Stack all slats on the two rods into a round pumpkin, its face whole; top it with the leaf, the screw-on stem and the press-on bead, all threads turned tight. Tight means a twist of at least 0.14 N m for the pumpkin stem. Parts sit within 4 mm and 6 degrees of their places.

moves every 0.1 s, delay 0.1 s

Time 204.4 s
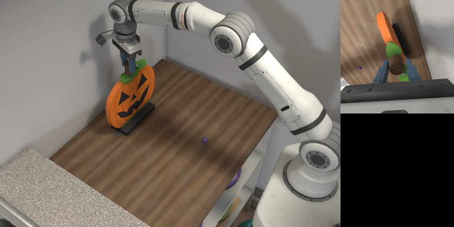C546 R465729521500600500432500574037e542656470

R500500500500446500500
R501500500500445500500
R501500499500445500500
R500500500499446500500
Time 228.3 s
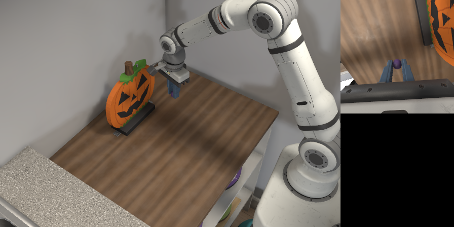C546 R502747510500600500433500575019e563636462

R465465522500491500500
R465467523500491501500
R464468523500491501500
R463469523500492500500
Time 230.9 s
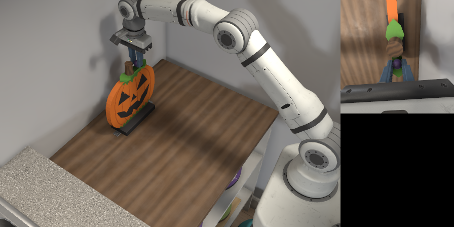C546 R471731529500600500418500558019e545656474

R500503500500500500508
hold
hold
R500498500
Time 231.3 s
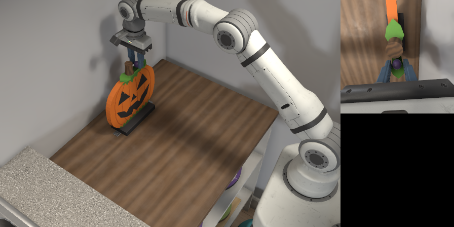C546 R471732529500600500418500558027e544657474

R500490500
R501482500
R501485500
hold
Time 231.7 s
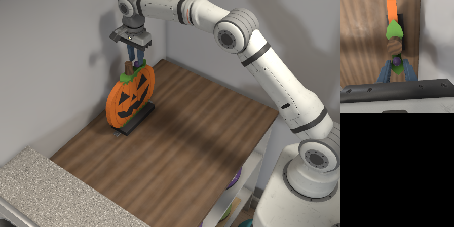C546 R472727529500600500418500558027e545656474

hold
R500500500500500500473
hold
hold
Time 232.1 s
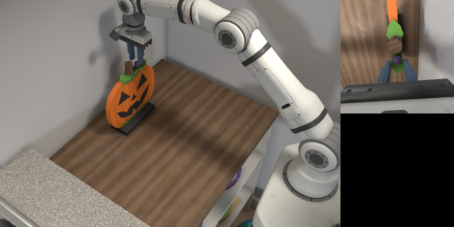C546 R472727529500600500418500558027e545656474

hold
hold
hold
hold
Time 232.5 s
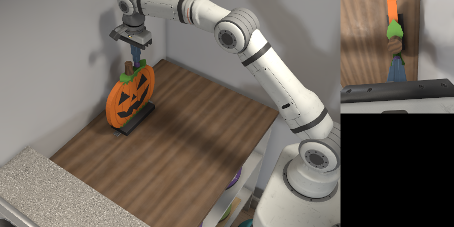C546 R471727529500600500418500558000e545656474

R500502500
R500505500
R500507500
R500508500
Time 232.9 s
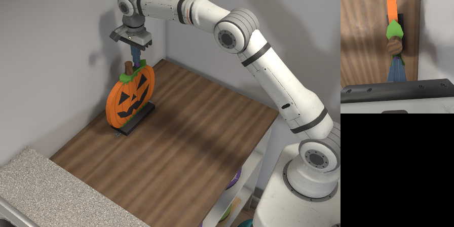C546 R471728529500600500418500558000e545656474

R500512500
R500516500
R500517500
hold
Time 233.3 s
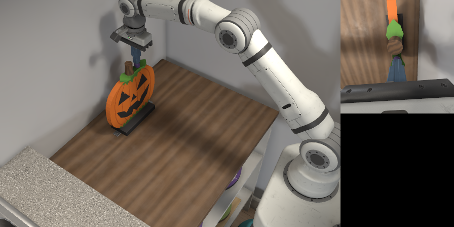C546 R472728529499600501418498558000e545656474

R500516500
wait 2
R500506500
R500498500499500499527
R500496500499500499500
hold
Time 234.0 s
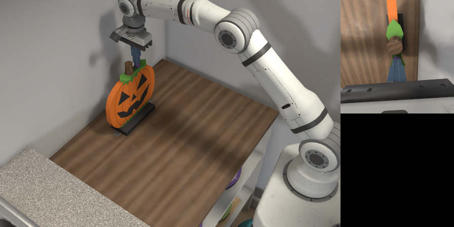C546 R471728529500600500418500558000e545656474

hold
hold
hold
R500501500
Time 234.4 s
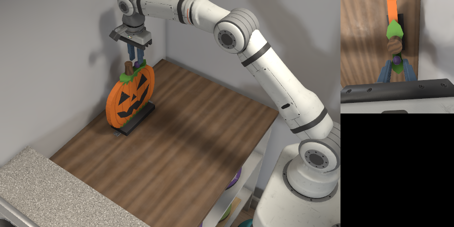C546 R471727529500600500418500558027e545656474

R500508500
R500516500
R500514500
R501507500
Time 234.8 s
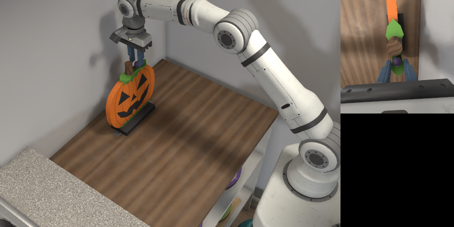C546 R471730529500600500418500558027e545657474

hold
hold
R500500500500500500497
R500500500500500500496
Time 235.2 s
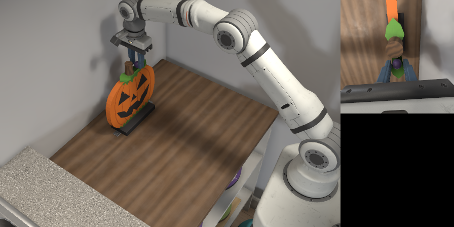C546 R472732529500600500418500558027e544657474

hold
R500499499500500500497
hold
R499500500500500500497
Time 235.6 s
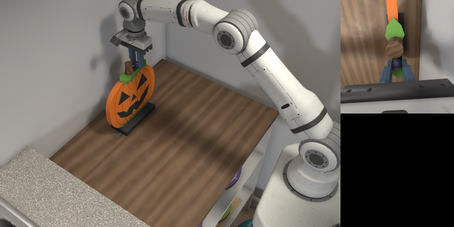C546 R472732529500600500418500558021e544657474

hold
R500499500
R500497500500500500496
R500496500500500501509
R500495500
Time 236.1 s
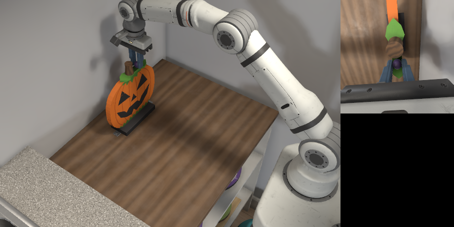C546 R472732529501600500418501558020e544657474

hold
R500497500
hold
hold
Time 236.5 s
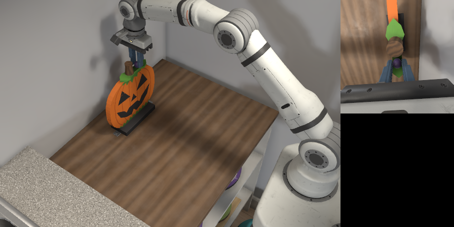C546 R472731529500600500418500558020e545656474

hold
hold
R500499500500500500510
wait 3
R500500500
hold
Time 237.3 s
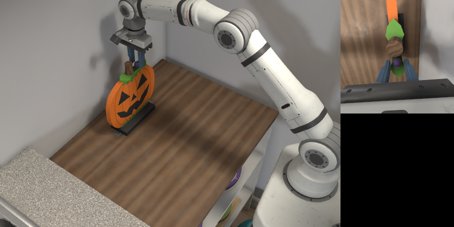C546 R471731529500600500418500558030e545656474

R500493500
R500480500
R503469497
R508462492
R517466482
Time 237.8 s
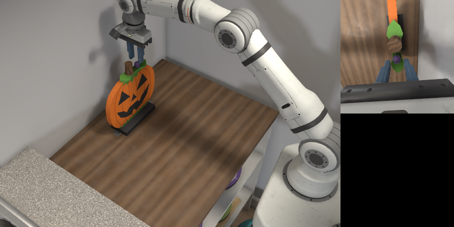C546 R472724529500600500418500558030e546655473

R526476471
R529487463
R526494458
R524496457
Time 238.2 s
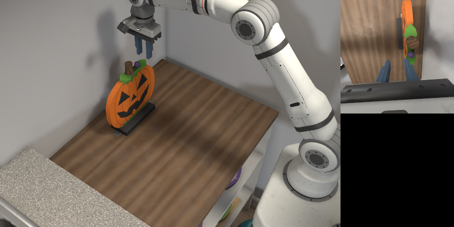C546 R481714519499600500418500558030e556641464

R526494460500500499500
R528492467
R527492474
R523493481
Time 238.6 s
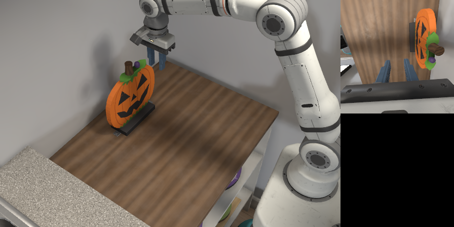C546 R492711502500600500418500558030e567630453

R518495486
R512497491
hold
R501499499
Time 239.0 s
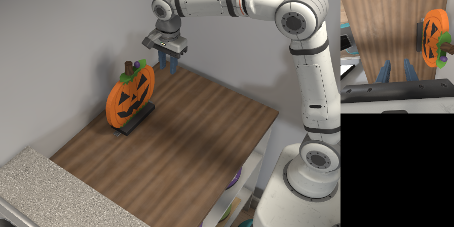C546 R500709496500600500418500558030e575625448

hold
hold
hold
hold
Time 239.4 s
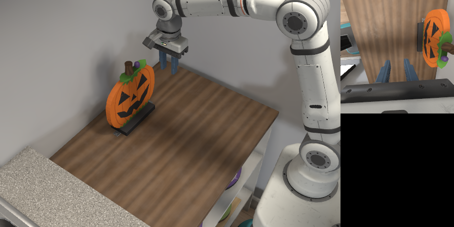C546 R500709496500600500418500558030e575625447

hold
hold
hold
hold
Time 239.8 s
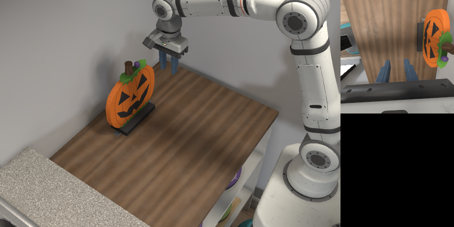C546 R500709496500600500418500558030e575625447

hold
hold
hold
hold
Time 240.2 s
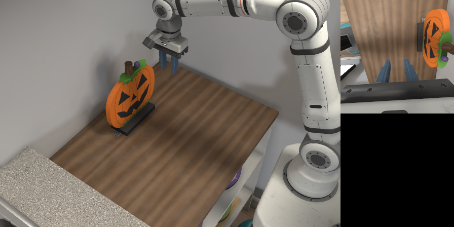C546 R500709496500600500418500558030e575625447

done
